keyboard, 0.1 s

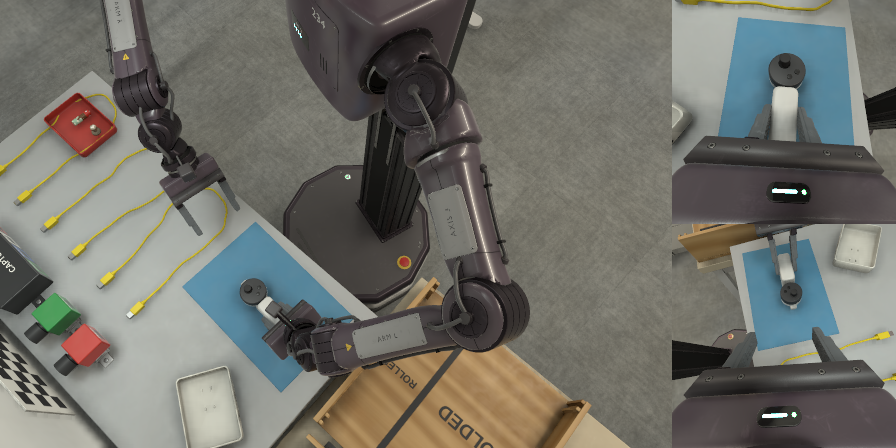R -240 1039 421, 38 77 -52, -80 -1 -60, 80. L -122 1147 242, -46 76 46, 71 0 70, 35. Base. Camera 2033, 1 93 36, 100 -1 0

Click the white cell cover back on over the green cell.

L> a1 f3 w1 x35
